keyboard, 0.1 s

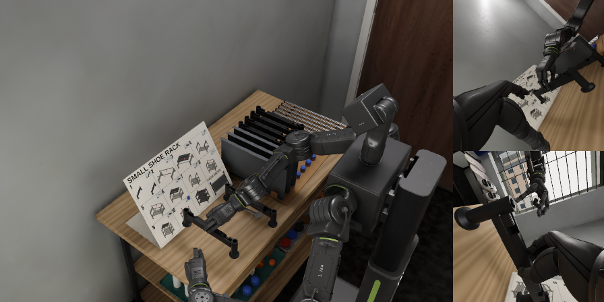R -51 1287 1028, -58 81 6, -54 -33 -77, 17, tips 13 26 105, 18 54 105, 3 56 107, -8 34 55, -17 33 50. L -84 1262 853, -11 79 60, 11 61 -78, 81, tips 12 10 103, 20 -89 104, 5 -89 105, -9 -34 55, -18 -33 50. Base. Camera 1407, 0 67 74, 100 0 0

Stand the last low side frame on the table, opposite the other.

R> x14 B 0 1 0.0
